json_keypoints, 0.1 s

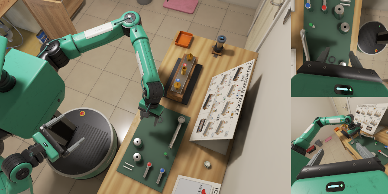R 389 -54 1180, 27 90 -35, 91 -36 -23, 110. L 595 169 919, -3 -36 -93, -100 9 -1, 66. Base. Camera 798 -145 1937, -24 38 -90, 91 40 -7
{"right": {"points": [356.8, -162.0, 1222.2, 330.2, -30.9, 1194.9, 447.9, -77.6, 1165.5]}, "left": {"points": [598.3, 211.9, 1031.0, 552.0, 173.1, 918.7, 637.9, 164.9, 919.2]}, "base": [0.0, 0.0, 0.000]}

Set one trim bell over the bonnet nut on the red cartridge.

{"right": {"points": [356.7, -161.9, 1222.2, 330.2, -30.9, 1194.9, 447.9, -77.6, 1165.6]}, "left": {"points": [584.1, 186.2, 1018.1, 545.3, 134.9, 907.9, 631.4, 140.2, 908.9]}, "base": [-0.1, -0.2, 0.000]}
